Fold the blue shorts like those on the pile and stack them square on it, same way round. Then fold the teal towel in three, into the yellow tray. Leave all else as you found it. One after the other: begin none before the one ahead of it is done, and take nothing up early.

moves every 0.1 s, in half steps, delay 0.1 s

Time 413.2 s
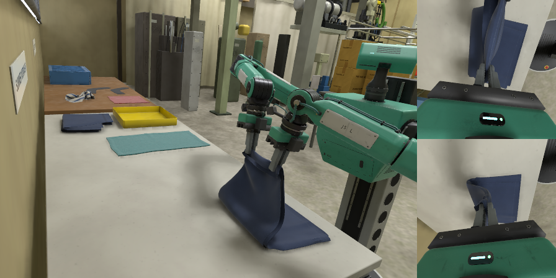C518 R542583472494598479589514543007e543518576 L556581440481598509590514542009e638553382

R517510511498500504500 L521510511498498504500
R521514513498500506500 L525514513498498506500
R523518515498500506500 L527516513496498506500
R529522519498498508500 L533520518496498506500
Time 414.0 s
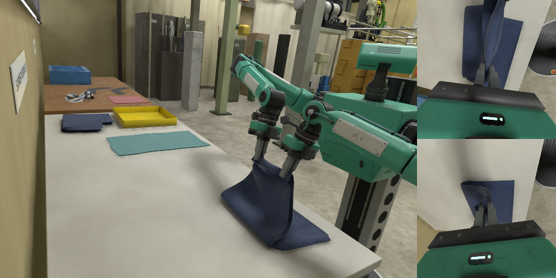C518 R553592478486596475586525544007e543518581 L568590447471596503587525543009e644558378

R529528519496500508500e502496502 L533528518496500508500
R527528517496498510500 L533526516496498506500
R527528517498500510500 L531528518496498506500
R525528517498500508500 L529530515496498508500
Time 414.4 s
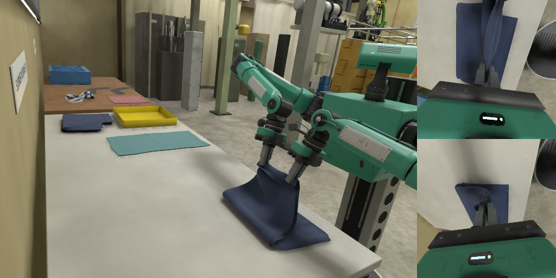C518 R559598481480594471584532543007e543517581 L574596451466594501585531543009e646561376

R525530517496500508500 L529530515496498510500
R525530517496500510500 L529530515494498510500e506512496
R523530517496498510500 L529532515494498510500e504512498
R523532517496498510500 L527532513496500510500
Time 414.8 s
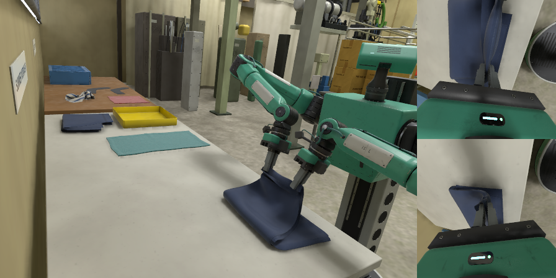C518 R564605484474591468582539543007e543519580 L580603454459591497582538543009e648564376

R523534515496500510500 L527534513496500508500
R521534515498500510500e493512478 L527534511494498508500
R521534515498500510500 L525534511494498508500
R521532515498500508500 L523532511494498508500
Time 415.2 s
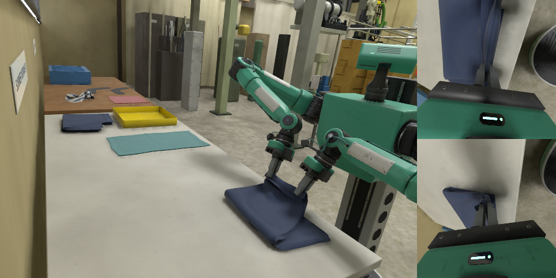C518 R568612487468588465578545542007e541523576 L585611457453588494579545542009e648569376

R517530513498502506500 L521532511496498506500
R513526511498502506500 L518526509496500506500
R512520509 L514522507
R510514506500500504500 L512516505498500502500
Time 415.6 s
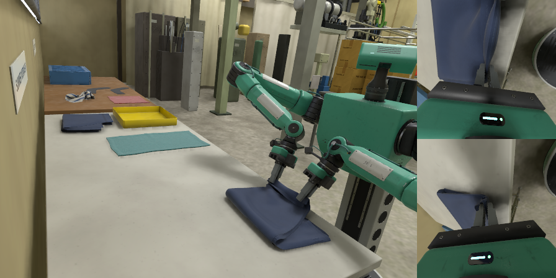C518 R572618489465586463577549541007e539528573 L589617459450586491577549541009e648574377

R506510506 L508510502
L506506500
hold
hold
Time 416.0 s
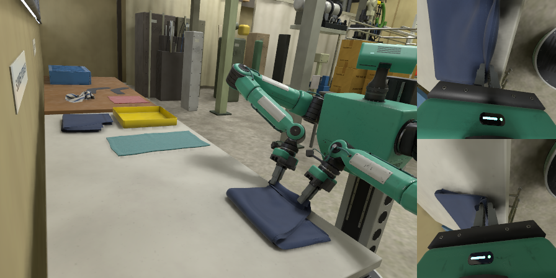C518 R572619489464586462576550541007e539529572 L589619459449586491577550541009e648575377

hold
R502502504502502496509 L504500500500498496510
R506504506504502492519e502494502 L508502502502498492517
R508502508509500488500 L510500502505500486500
R510496506511500483512 L510496504509500482512
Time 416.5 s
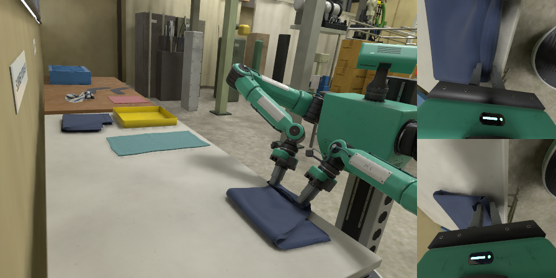C518 R573620490468588464578546542026e539527573 L590619459453588492578546542026e648574377

R510494506513500479500 L512494507511500479500
R512492507513500477512 L514494509513500475512
R514490507513500477500 L514490509513500475500
R516488507513500475510 L514488507513500477510
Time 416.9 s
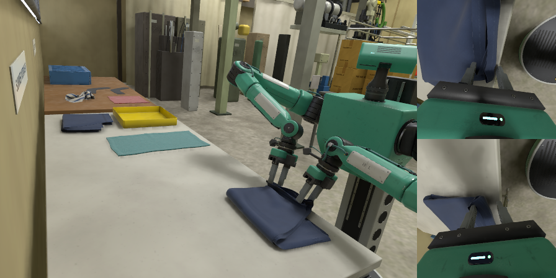C518 R575619491482595473584528545050e540525576 L593618460468595501585528545050e648573376

R514482507513500475500 L512484507513500477500
R512478507511500477500e503494514 L510480506511500477500
R506478504509500484500e504492508 L508482504507500484500
R500480500 L504488502
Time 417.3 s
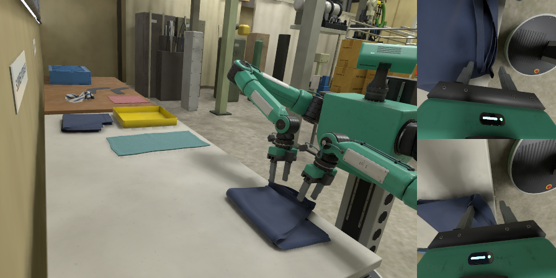C518 R578615492500598482588509547060e541524579 L595614462484598509588509547060e648571376

R494474498504500496500 L502490500500500496500
R488466493506500494500 L500488500500500496505
R481464489508500494500 L500484500500500496500
R473466485508500494500 L500482500500500496500e496484500
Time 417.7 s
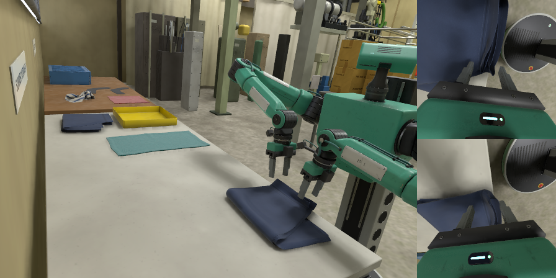C518 R576609491504599486588503547060e541522579 L595612462488599510588506547065e647570376

R465472480506500496500 L500480500500500494500
R455476474504500500500 L498480500500500494505
R448480467 L498482500500500494500
R442484463502500502500 L498482500500500494504
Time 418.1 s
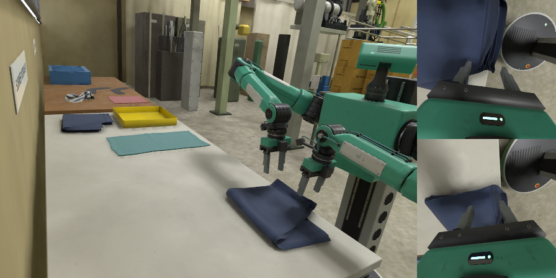C518 R567603486506599490588500548060e541523577 L595608461492599510588502547070e646567377

R440488461504502502500e500502468 L498482502498500496500
R440492461e500502464 L496482502498500496504
R444496461502500502500 L496484502496500498500
R446500463 L494484506496500498503
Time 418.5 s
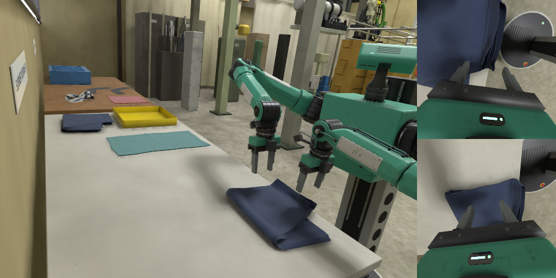C518 R554601477505600493588499547060e541523570 L594605461495599510588500547078e643564378

R448504463502500504500 L492484508496500498500
R450508463502500504500 L490484509496500498503
R456512468502500502500 L492486508496500498500
R463510474502500502500 L492488508496500498500
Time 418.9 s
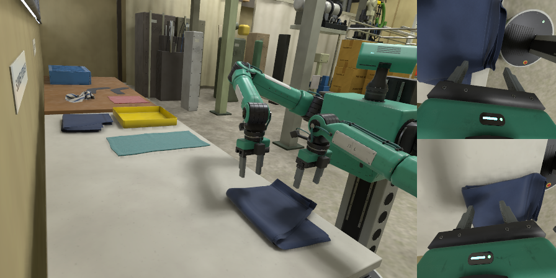C518 R542603469504600494588500547060e540527562 L591602463497600507588500547084e639562381

R475508483 L494492506
R485504487 L498494504498500500500
R494502494
hold
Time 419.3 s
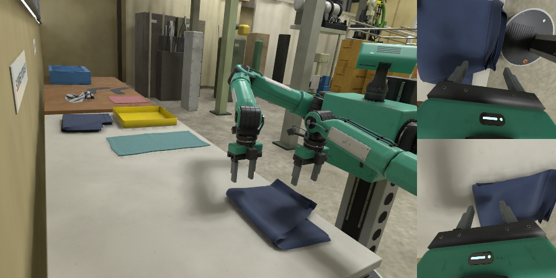C518 R537605465503600495588500547060e540529559 L590600463498600505588500547084e637561382

L502498502
hold
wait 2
R502502502 L500500504
R502504502 L500504508
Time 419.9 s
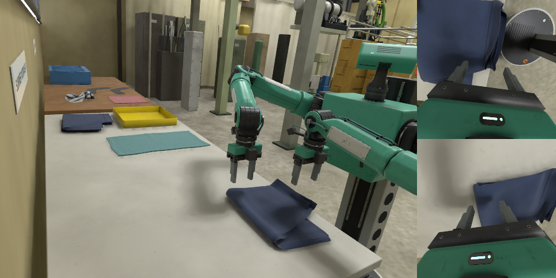C518 R537605465503600495588500547060e540529559 L590600464498600505588500547084e637561382

R504508500500502500500 L501506514498500500500
R504512500 L501510520
R506516500500502500500 L499512522496500498500
R506518500500502500500 L499516524
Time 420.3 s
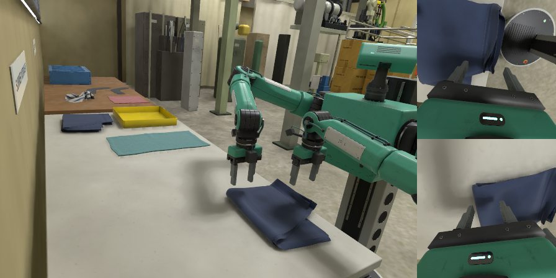C518 R537608465503600495589500546060e540531558 L590603467499600503588500547084e633561385

R506520500500502500500e500506490 L499518522
R504520500500502500500 L499520520498500500500
R504520500500502500500 L499520518496500498500
R502522500500502500500 L499522518496500498500
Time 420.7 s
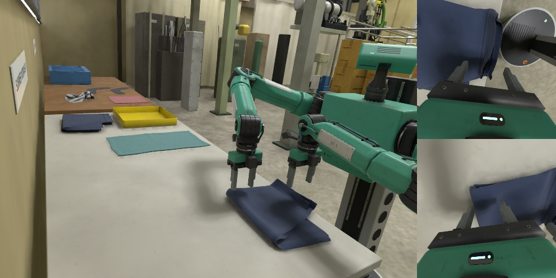C518 R538613465503600495589500545060e540532557 L589607471500600501588500547084e629563388

R502522502 L499524518
R502522502 L499526516
R502522500 L499526514
R502522500 L499528512
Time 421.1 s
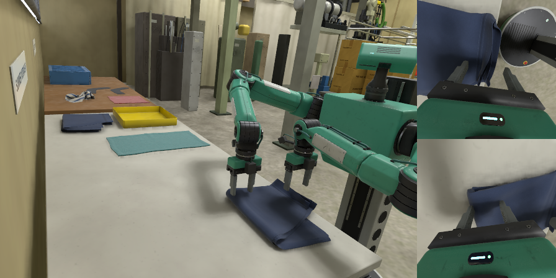C518 R538618465503600496590499544060e539534556 L588613475500600500588500547084e626567391

R502520500 L500528510
R502518502 L500526508
R500514502 L500518506
R500510502 L502510504
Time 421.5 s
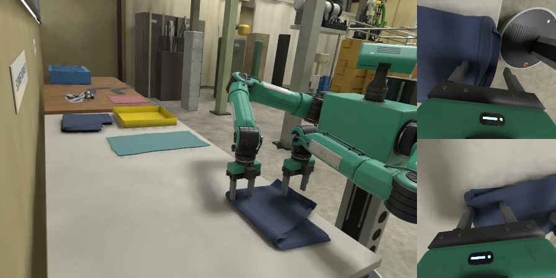C518 R538622465503600495590500544060e539537555 L588619476500600500588500547084e625570392

L502504502
L502502502
R502502502500500500497
R502502502500500500490
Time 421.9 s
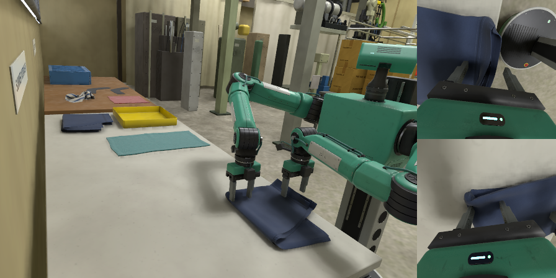C518 R538623465502600495590500545059e538537555 L588619477500600500588500547084e625571392

hold
R502502502500502500509
hold
hold
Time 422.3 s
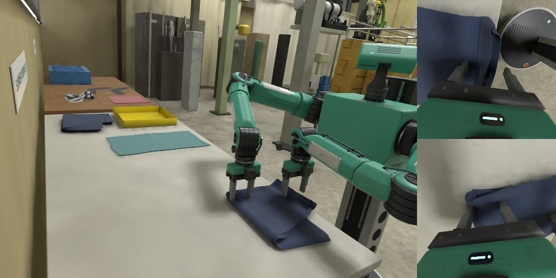C518 R538623465502600495590500544059e538537556 L588619477500600500588500547084e625571392

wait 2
R502504502 L502500502
L506502502
L510504504
L512506507
L514506509e498496502
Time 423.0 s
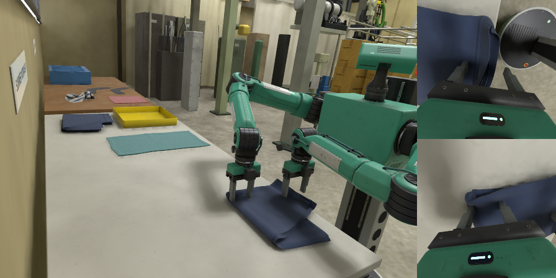C518 R538623465502600495590501544059e538537556 L589620477500600500588500547084e625571392

L516506509e500496498
L518504509e500502500
L518504509e500510502
L518502509
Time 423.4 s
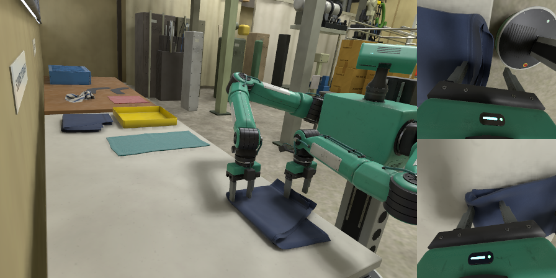C518 R538623465502600495590501544059e538537556 L592622479500600500588500547084e625571393

L518502509
L518500509
L518500509
L517500511
